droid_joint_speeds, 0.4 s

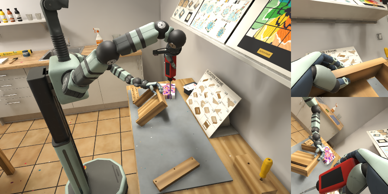R joints 146 37 26 50 55 -89 -126, 515 -356 473, 3 15 -99, 34 93 16, 25, tips -17 18 97, 18 51 103, 5 61 105, -13 61 102. L joints 68 20 79 79 -20 3 -66, 581 -124 181, 12 -85 -51, -79 23 -57, 12, tips 13 -25 104, 20 -49 105, 3 -50 105, -10 -51 102. Torso joints 834. Base. Camera 107 -1084 816, 31 79 -53, 92 -40 -7

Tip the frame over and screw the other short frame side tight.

[0.00, 0.00, 0.00, 0.00, 0.00, 0.00, 0.00, 0.87, 0.000, 0.000, 0.000, 0.000, 0.000, 0.000, 0.000, 0.000, 0.000, 0.000, 0.000, 0.000, -0.18, 0.22, -0.10, 0.51, -0.71, -0.03, -0.81, 1.00, 0.003, 0.000, 0.000, 0.001, -0.004, 0.003, 0.000, 0.000, 0.000, 0.000, 0.000, 0.000, -0.001, 0.000, 0.000, 0.000]
